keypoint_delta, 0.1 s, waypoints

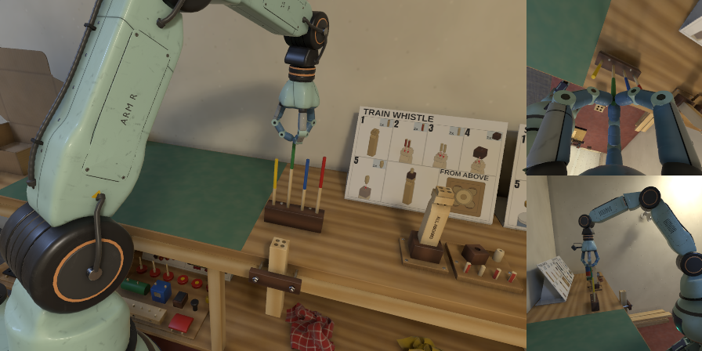R 90 283 731, -1 100 1, 93 1 -36, 6, tips 0 -12 133, 9 5 134, -9 5 134. Camera 525, 2 46 89, 100 -4 0

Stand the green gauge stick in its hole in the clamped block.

R500498500504500498496500502t500518485i477487476m523487476
